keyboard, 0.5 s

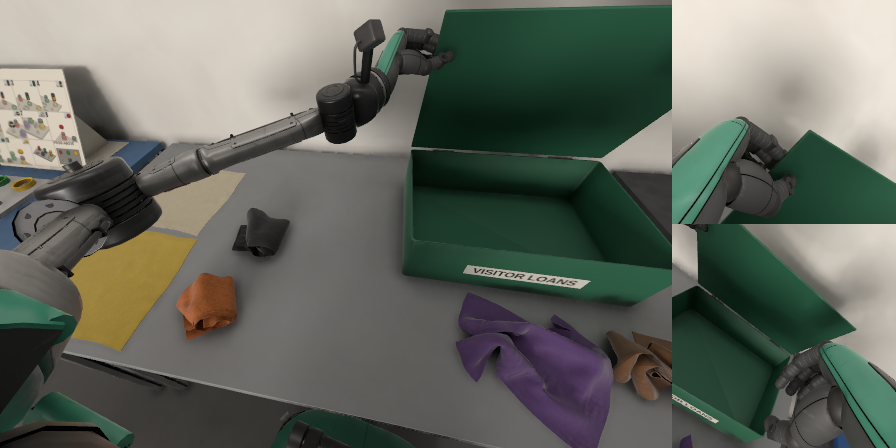R 409 110 182, 2 100 9, 17 -9 98, 32, tips 15 23 124, 21 70 126, 4 70 125, -12 71 122, -27 73 109. L 176 131 487, 98 10 17, 11 41 -91, 0, tips 16 -42 122, 20 -56 124, 5 -58 124, -13 -58 122, -27 -61 110. Base. Head 19 40. Camera 480, -3 74 67, 100 4 0

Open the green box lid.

R> x1 L> d3 r12 w46 k10 j2 ring 0 2 0 little -2 0 -1
